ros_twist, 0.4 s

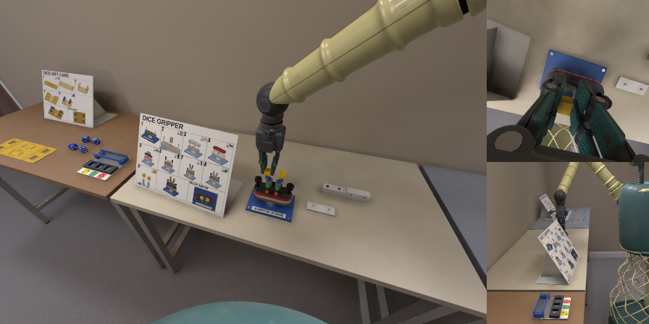R 623 -35 175, 1 -4 -100, -21 -98 4, 19. Base. Camera 134 7 605, 76 7 -65, 9 -100 0

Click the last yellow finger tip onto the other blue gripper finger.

twist: {linear: {x: 0.000, y: 0.001, z: 0.008}, angular: {x: 0.00, y: 0.00, z: 0.00}}
gripper: {position: 0.010}
cmd_vel: {linear: {x: 0.000, y: 0.000}, angular: {z: 0.000}}
